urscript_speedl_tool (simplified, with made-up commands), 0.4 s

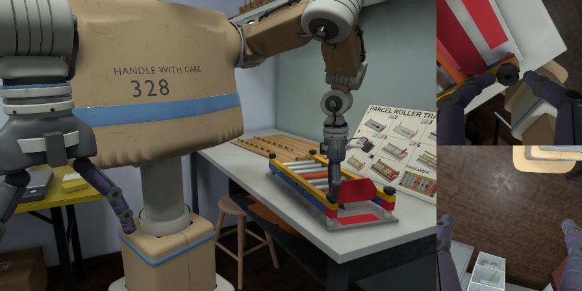R -175 184 292, 0 100 0, 75 0 66, 126, tips 0 -74 146, 0 74 147. L 295 318 734, 3 100 1, -23 2 -97, 33, tips 0 25 146, 0 -24 147. Base. Camera 428, -1 24 97, 100 3 0

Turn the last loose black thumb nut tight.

right: speedl(in_tool([0.000, 0.000, 0.000, 0.00, 0.00, 0.00]), a=5)
right: rq_move(0)
right: set_thumb([0.000, 0.000, 0.000])
right: set_index([0.000, 0.000, 0.000])
left: speedl(in_tool([0.000, -0.001, 0.000, 0.05, -0.03, -2.01]), a=5)
left: rq_move(188)
left: set_thumb([0.000, 0.000, 0.000])
left: set_index([0.000, 0.000, 0.000])
set_base([0.000, 0.000, 0.000])
